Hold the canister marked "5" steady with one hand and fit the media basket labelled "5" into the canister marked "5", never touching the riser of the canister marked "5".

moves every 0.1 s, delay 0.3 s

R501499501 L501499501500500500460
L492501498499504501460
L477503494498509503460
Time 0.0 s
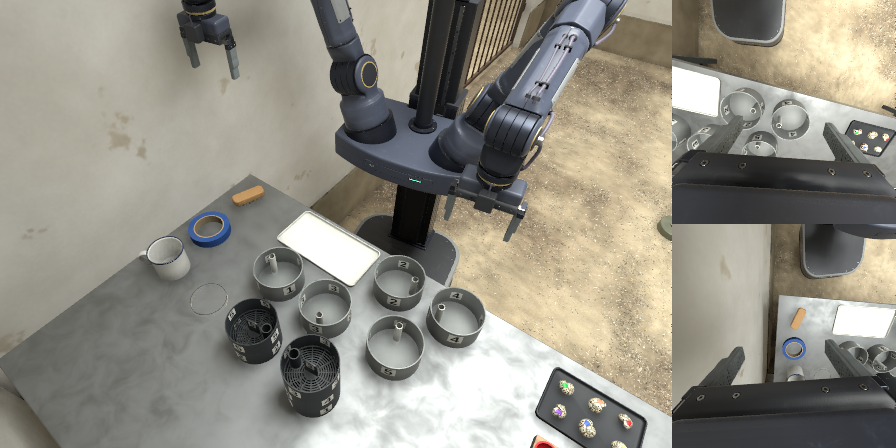C549 R425625481500600500589500453110e481572536 L569658387500600500588500453110e613575447

L461506490496515505500
L449508487494520506500
L443509486492523506460
L441510485491523506460
L442510485491523506460
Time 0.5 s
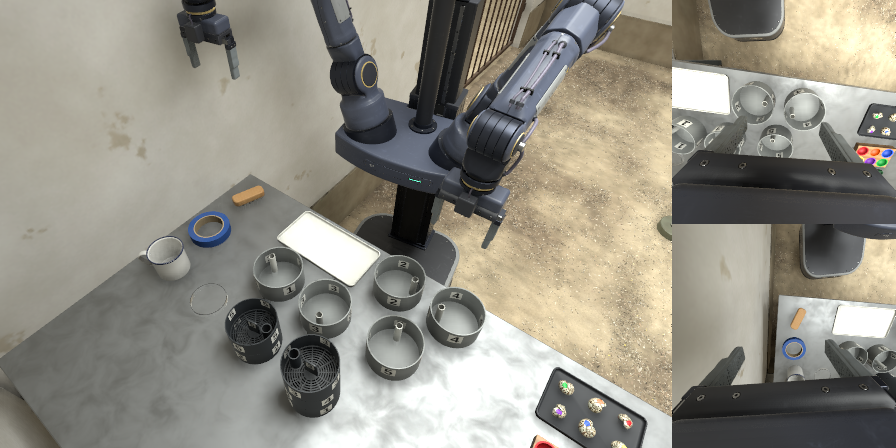C549 R425625481500600500589500453110e481573536 L560660384496600498582502443099e610576443

L442511485490523506472
L442512485489523505500
L441512485489523505500
L443512485488522504500
L442513485487523504500
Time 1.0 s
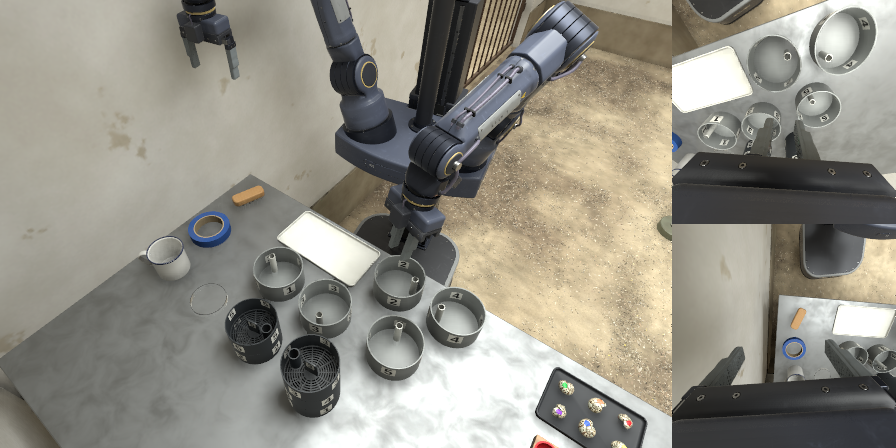C549 R425625481500600500589500453110e481572536 L526666376482597486548497413027e597582431

L442514485487523503500
L442515485486522503500
L443515485485521502500
L443516485485521502500
L444518484484521501500
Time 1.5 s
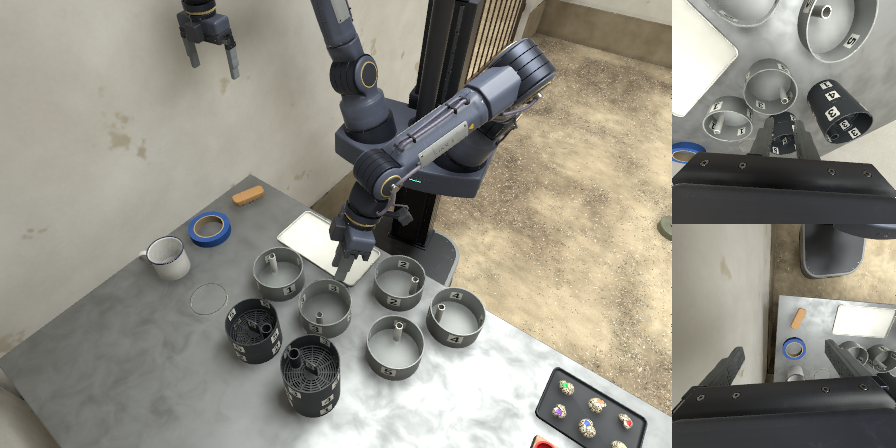C549 R425625482500600500589500453110e481572536 L496673368469592477511480403027e580594421

L446520483484520501500
L456519485487516501500
L469518488491510501500
L484511492
hold
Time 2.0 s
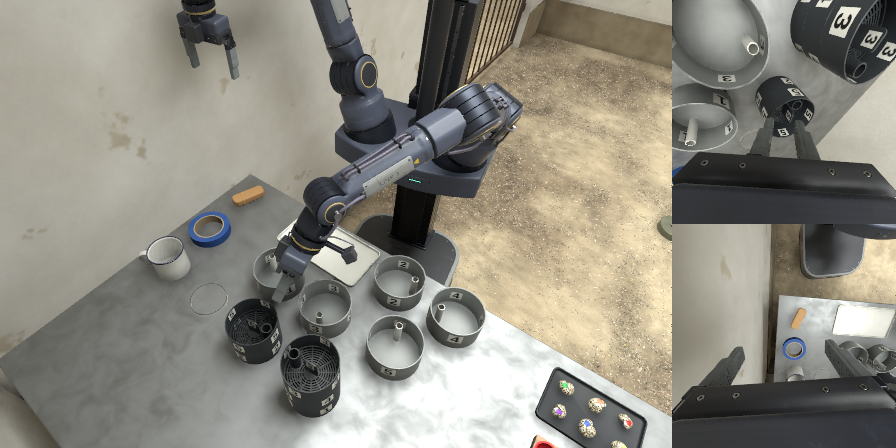C549 R425625482500600500589500453110e481572536 L466683361456584468477455414027e561611416

L501499499
L502499500499500500500
hold
L499504499
L495510496500501500500
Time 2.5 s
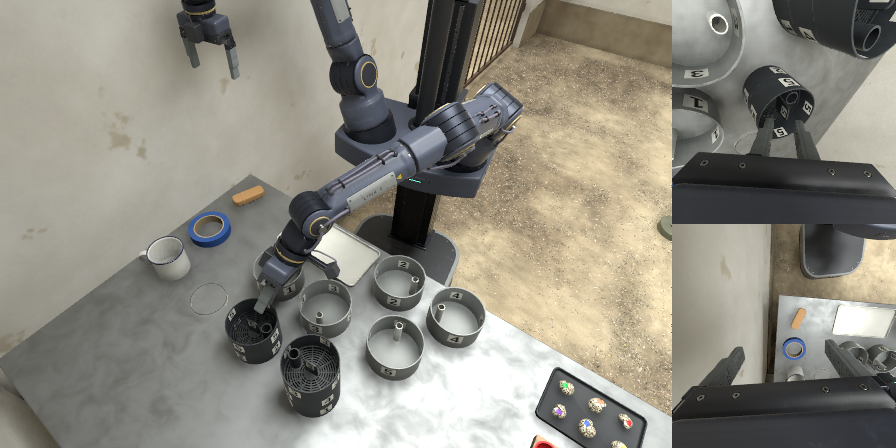C549 R425625482500600500589500453110e481572536 L460688358454582466472450418027e553621416

L491518493
L488522490500500499490
L488523491500500499500
L489520493
L493514494
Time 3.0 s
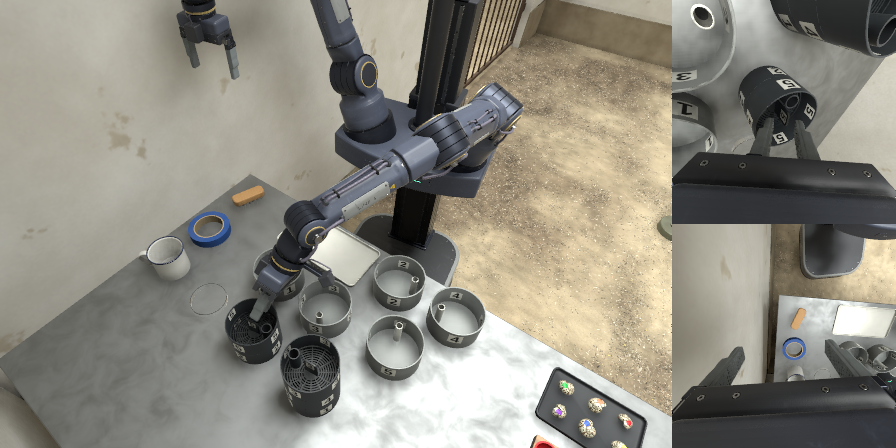C549 R425625482500600500589500453110e481572536 L457692356454582466471450418027e550627416

L496508497500500501482
L499504499
hold
R506502492499503499500 L503504500
R515506480498507497500 L505498503
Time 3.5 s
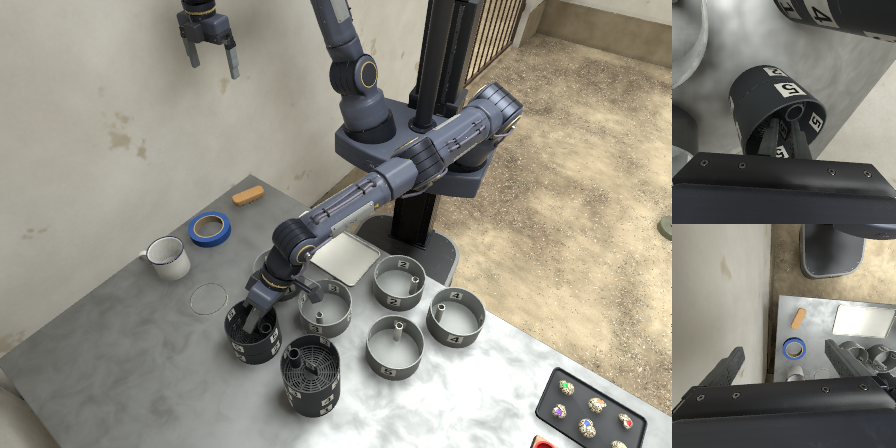C549 R425625482500600500589500453110e481572536 L452700353454583467471451418013e541643419

R526510467497512495500 L511490505499499500500
R535514456496516493500 L516483508500497500500
R538516452496518491500 L524478509503491501500
R539517450496518491500 L530470511508483503500
R538517452497518491500 L538467510511478503500
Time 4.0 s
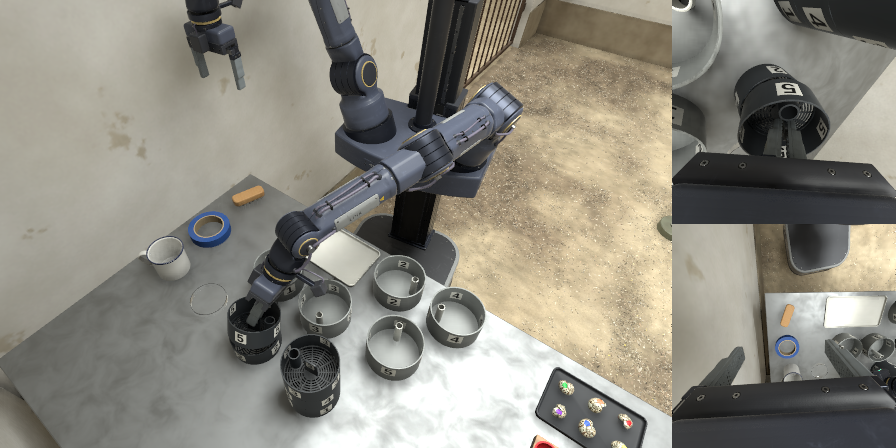C549 R432628472505600497582494443110e480573534 L455695354455583467472452417002e544637417

R540520452497518490500 L542470509513475503500
R539521451497518489500 L545475505513474503500
R537521453498517490500 L545479502512475502500e527473502
R537522452499517489500 L547483500511475502500
R537523452499518489500 L549488498511474502500
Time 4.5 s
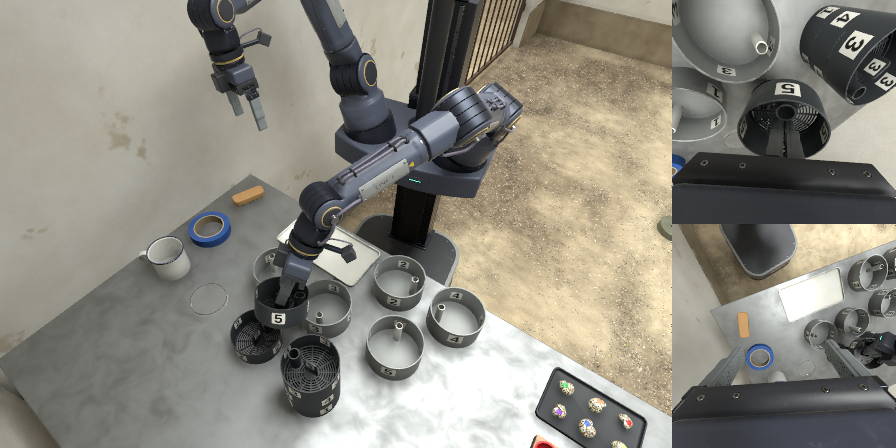C549 R451638446519597487557478421110e476574525 L472682359462587468504467406002e558613417

R536523452499518489500 L550493494510474502500
R536524453500517488500 L550497491509474502500
R536524453500516488500 L548502488509474502500
R535524453500516488500 L546507486508473501500
R534524454501516487500 L543512484507474501500
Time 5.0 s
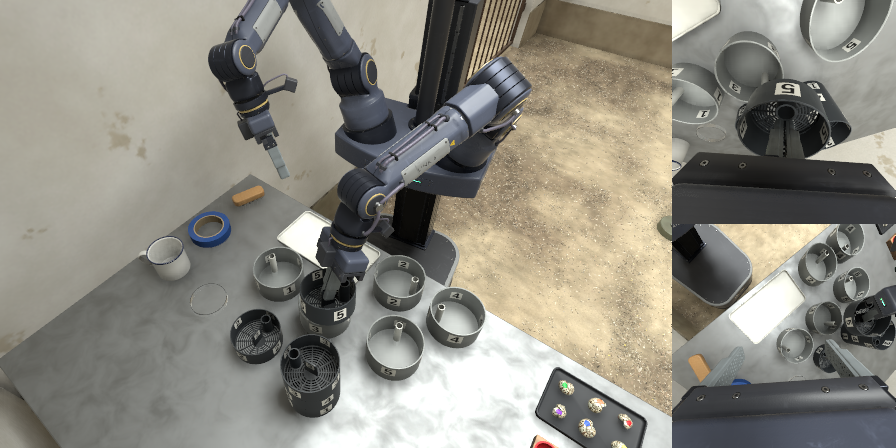C549 R470650420532592478524470408110e472578509 L496676357473591470548485413002e571600419

R534526454502516487500 L542516481506473501500
R534526454502516487500 L538519479506473501500
R534526455502516487500 L535522477505473501500
R534527454503515486500 L528521479504478501500
R534528454503515486500 L521518482502486501500
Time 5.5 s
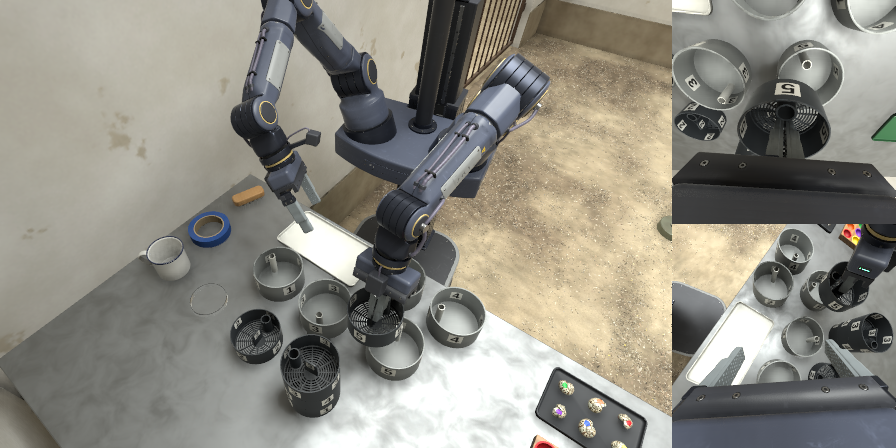C549 R487664396545584470490472405110e472586489 L519682347485595472583497445002e578598418

R534529455503515485500 L511511489500494500500
R533529457504514485500 L505504496500498500500
R532530458504513485500
R532532457505513485500
R526529465503510489500
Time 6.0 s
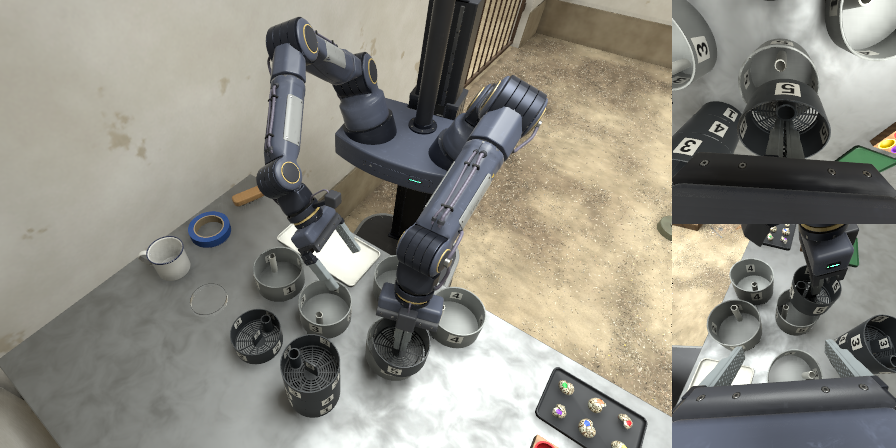C549 R505678372556573462459485410110e475602468 L530692338492596474595500470002e578605413

R520525476501505494500
R510514488
R503506496
hold
R499499501
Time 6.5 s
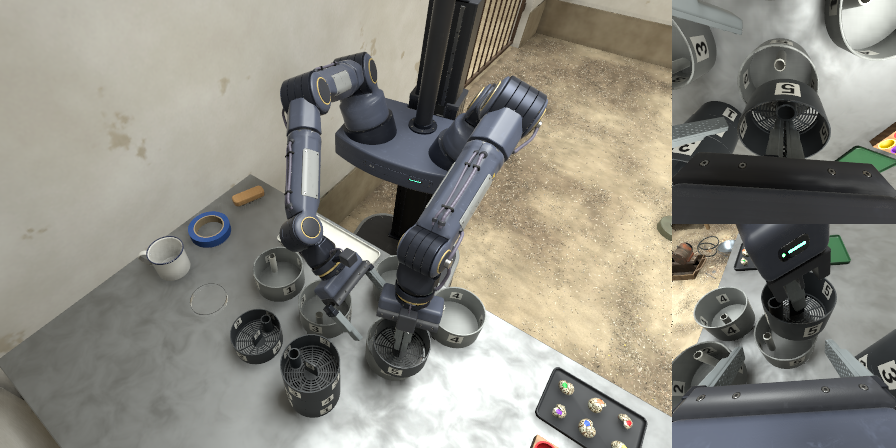C549 R519693354563565457444500417110e482623453 L530692338492596474595500470002e578605413

hold
hold
hold
R500498502 L500498502
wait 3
R500505498500494500500
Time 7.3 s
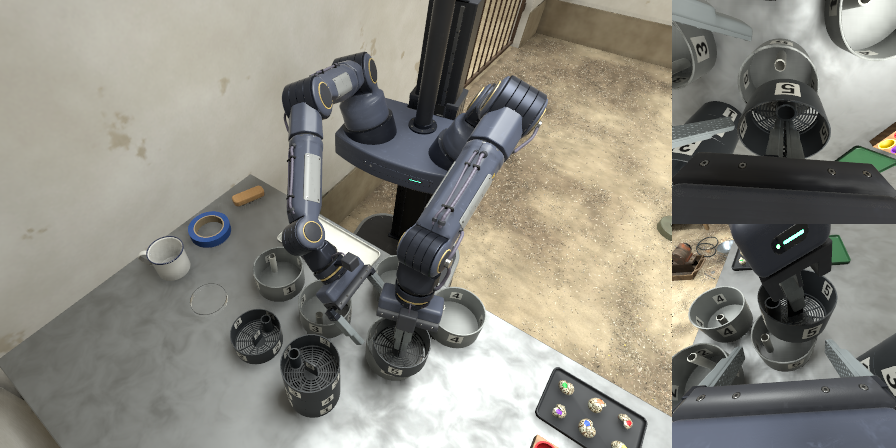C549 R519694353563564457444500417110e482625452 L530691338492596474595500470002e578605413

R500512495500489500500
R501520495501488500500
R502521496500489500500
R504520498500492500500
R505515499
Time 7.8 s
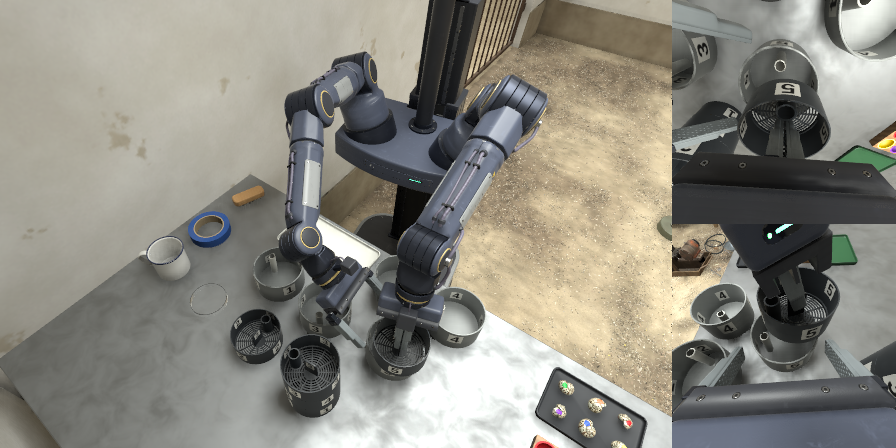C549 R519696352566564462450500413110e484632449 L530691338491596474595500470002e578605413

R505508500
R505502500499500500500e510520499
hold
R503499502
hold
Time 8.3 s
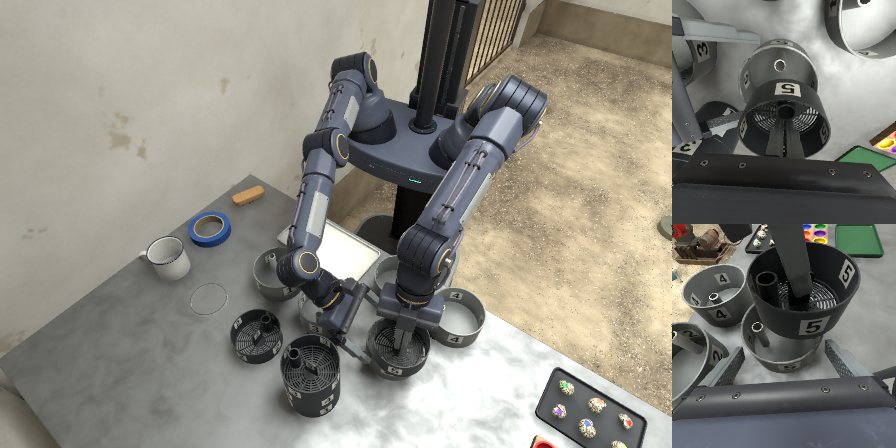C549 R521705350570565470460500408110e492654445 L530691338491596474595500470002e578605413

hold
R501499503
R501499503500500500497
R500499503500500500496
R500499503
hold
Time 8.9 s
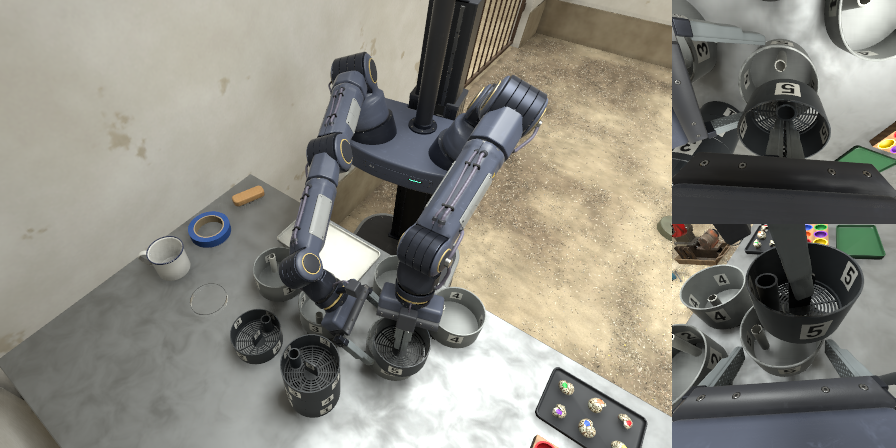C549 R522705349570565470461500408110e494657444 L530691338491596474595500470002e578605413

hold
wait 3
L499498507499500500500
L499498512
L500499517498499501500
L501501518
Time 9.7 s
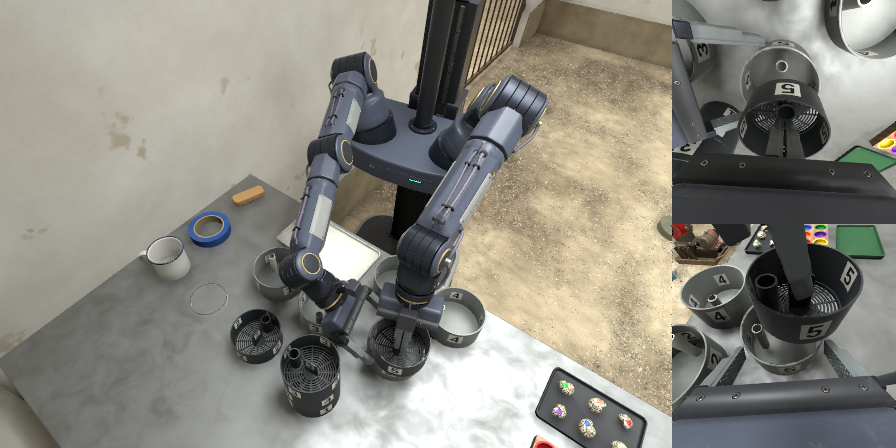C549 R522705349570565470460500408107e494658444 L530691338491596474595500470002e578605413

L500504513
L500506506
L500506502
L500503501499500500500
L500500501
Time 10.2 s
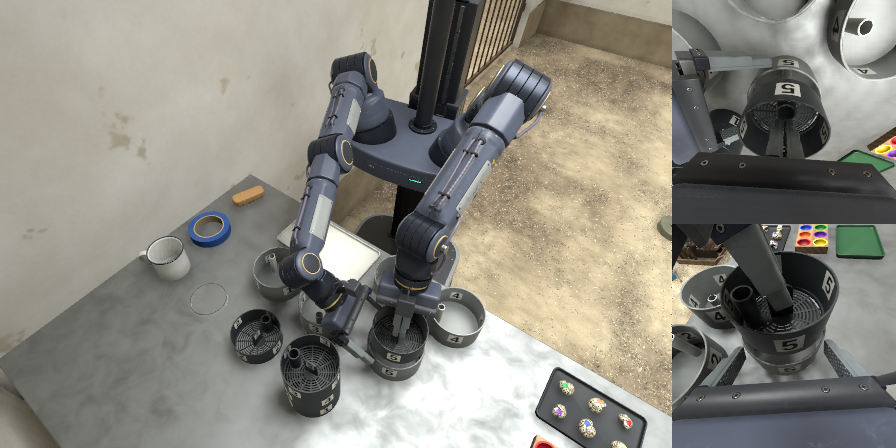C549 R522705350570565470460500408107e494658444 L529692345491595472596501470002e579600416

hold
hold
hold
hold
L501500501
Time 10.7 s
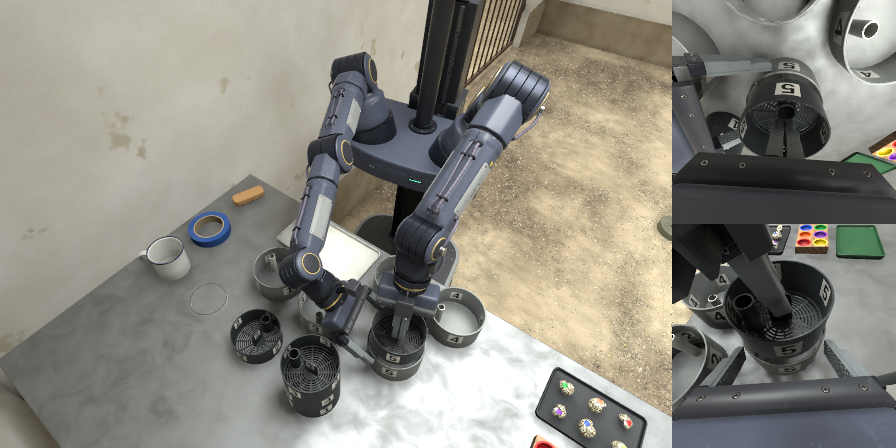C549 R522705349570565470460500408107e494658444 L529694345491595471596500470002e578600416

L501502501
L500503502501500499500
L500503502
L500503501500500500500
L500504501
L500505501
L500505501
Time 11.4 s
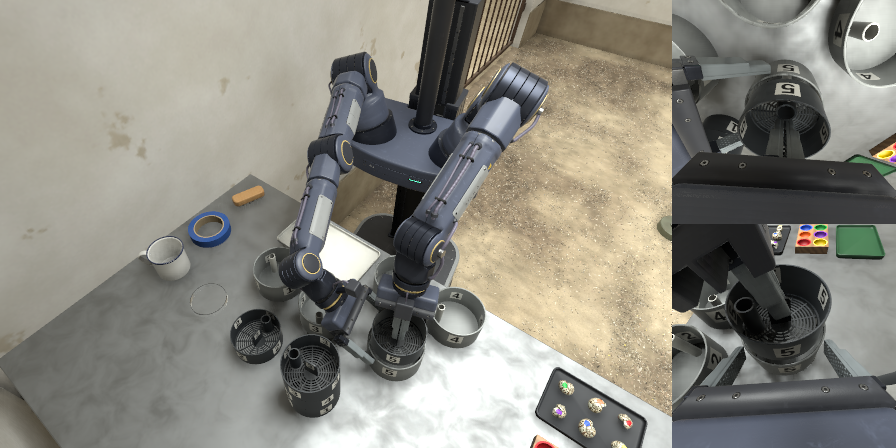C549 R522705349570565470460500408107e494659444 L530696346492596472596500470002e578601416

L500505501
L500505501
L500505501
L500505501
L500504502
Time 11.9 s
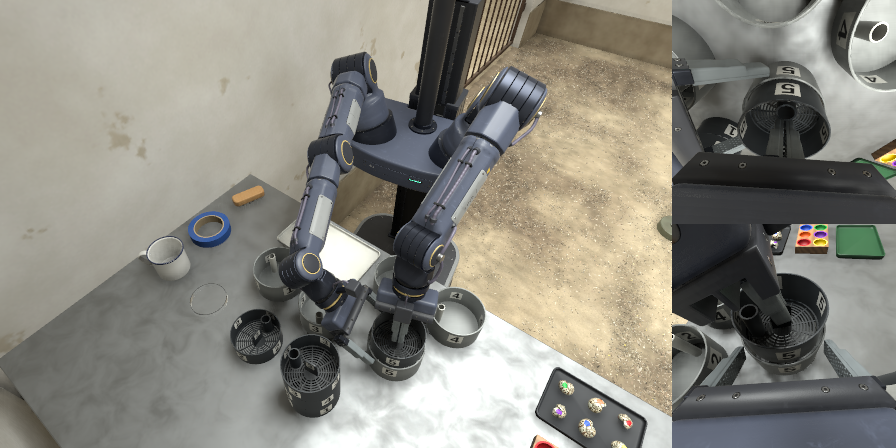C549 R522705349570565470460500408107e494659444 L530699345491596472596500470002e577602415

L500504502
L500505501
L500505501
L500505501
L500505502
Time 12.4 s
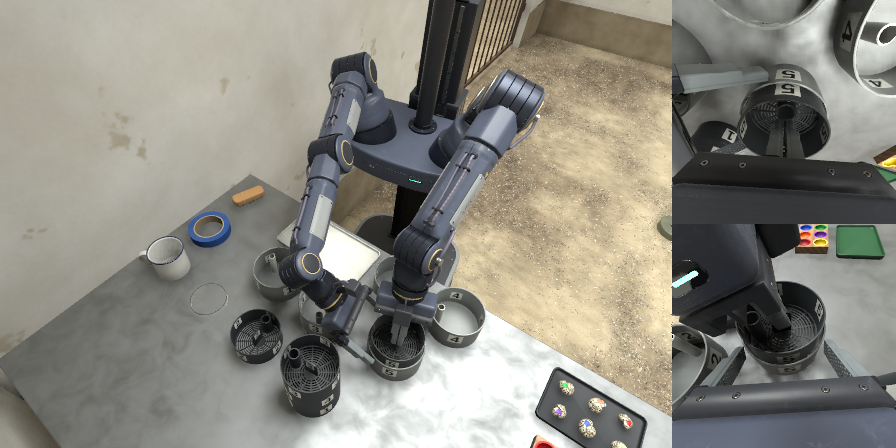C549 R522705349570565470460500408107e494659444 L530701346491596472596500470002e577603414

L500505501
L500504501
L500505501
L500505501
L500505501
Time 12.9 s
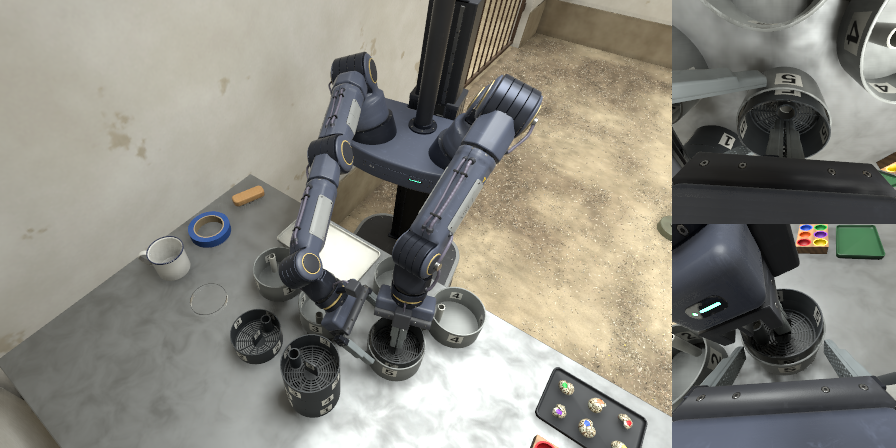C549 R522705349570565470460500408107e494659444 L530705345491596472596500470002e576605413

L500505501
L500505502
L501505502
L501505501
L500505501
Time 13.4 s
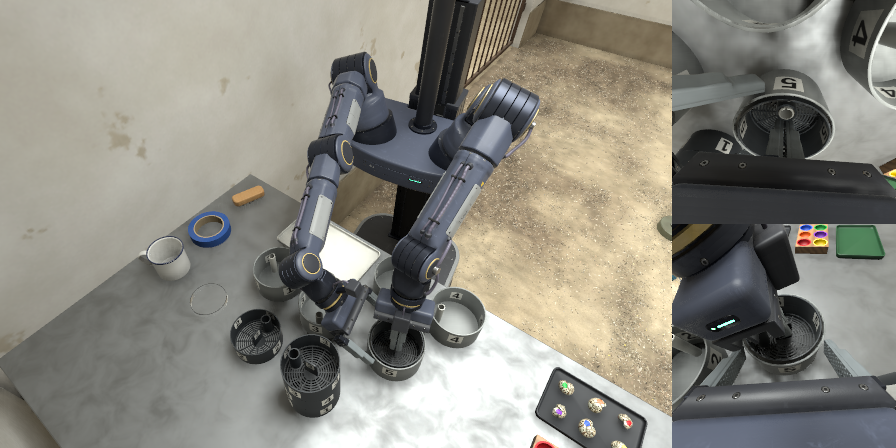C549 R522705349570565470461500408107e494659444 L530708345491596472596500470002e575607413

L500504501
hold
hold
L501500501500500500520
hold
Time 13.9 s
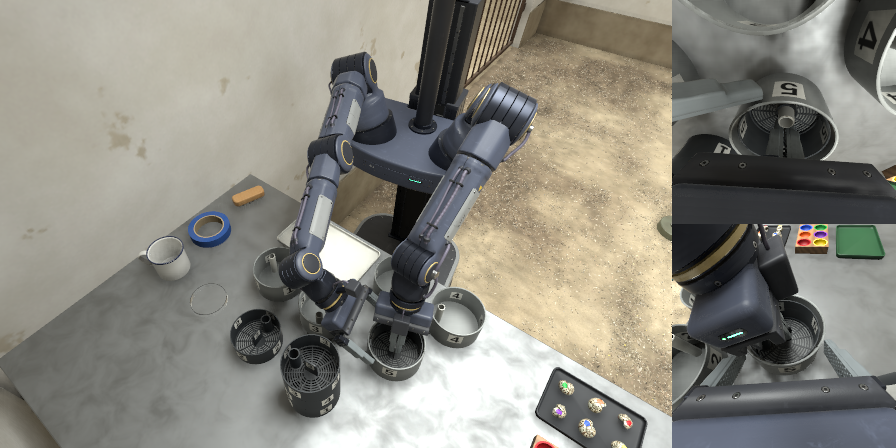C549 R522705349570565470460500408107e494659444 L530711345491595472596500470002e575608412

hold
hold
hold
hold
R501499503500500500503 L499498502
R500500503 L500493502
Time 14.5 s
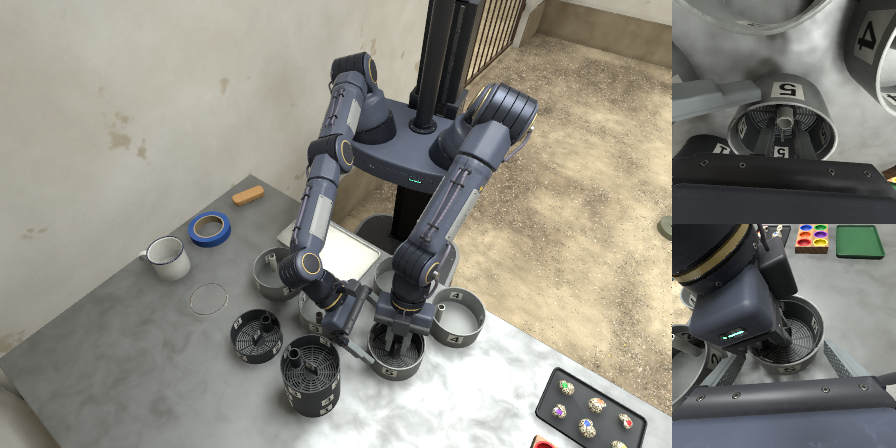C549 R522705349570565470460500408107e494659444 L530711345491596472596500470022e575608412

R499501503 L501485503
R497501504 L501473505
R496500504 L501463506
R494494505e489487501 L501457507
R492489506e484474502 L501458508500500500538
R488477508e482465504 L501462507
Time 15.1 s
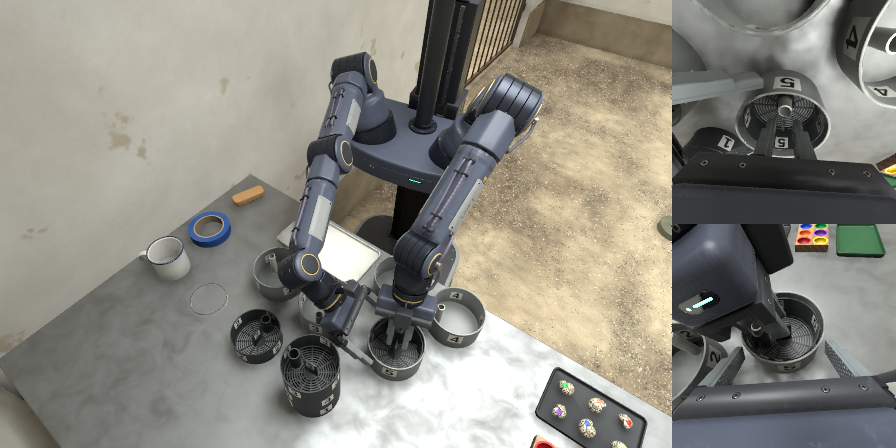C549 R521706350570565470461500408110e494659444 L530703347491595472596500470022e576605414

R483467510 L501467506
R481460511 L501476504
R480463511 L501483503
R484473509 L501491502
R490484506
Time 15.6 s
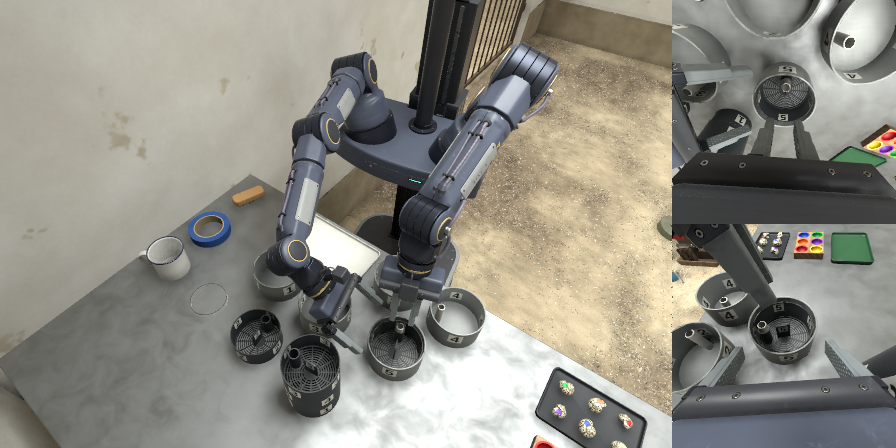C549 R515696352570565470460500408110e486645446 L531684349491595472596500470033e581594420

R496492504
hold
R501499502
hold
hold
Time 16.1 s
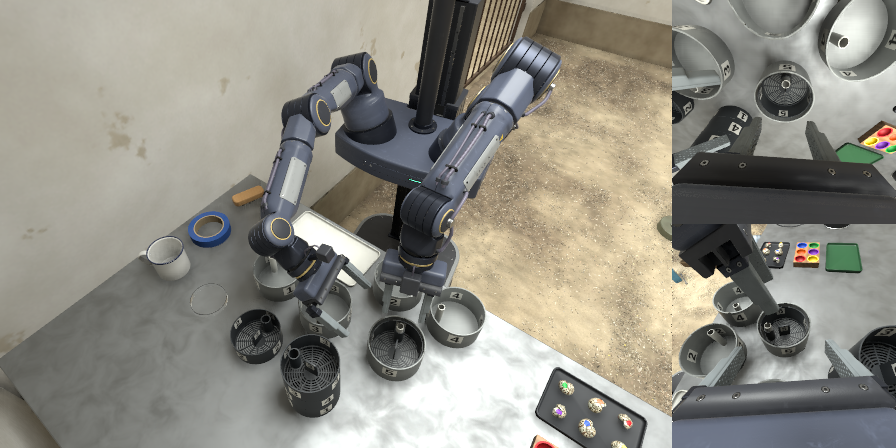C549 R509686355570565470460500408110e481635449 L531681350491595472596500470060e582593422

hold
hold
hold
hold
hold
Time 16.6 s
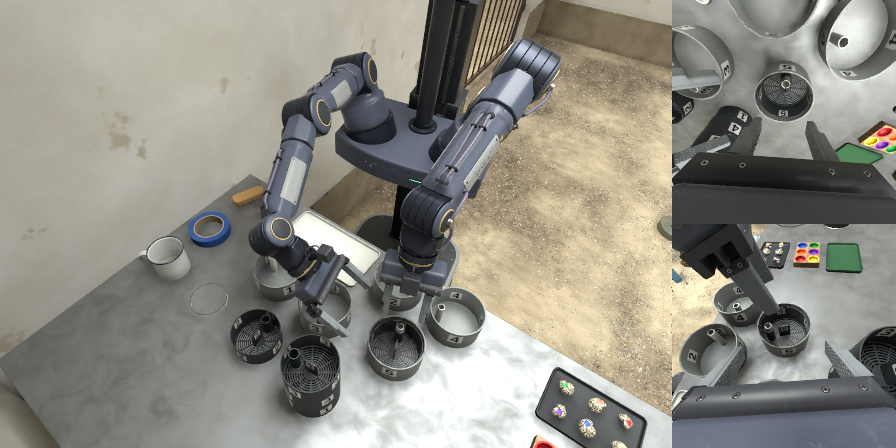C549 R509686355570565470460500408110e481635449 L531681350491595472596500470060e582593422

hold
hold
hold
hold
hold
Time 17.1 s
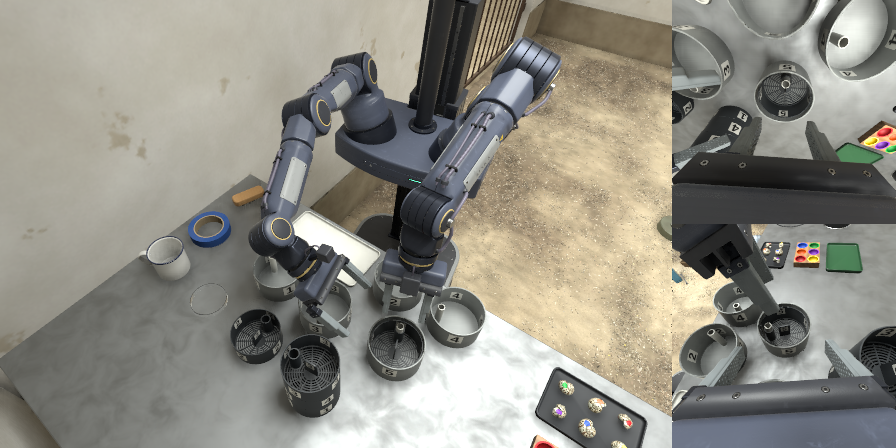C549 R509686355570565470460500408110e481635449 L531681350491595472596500470060e582593422

done
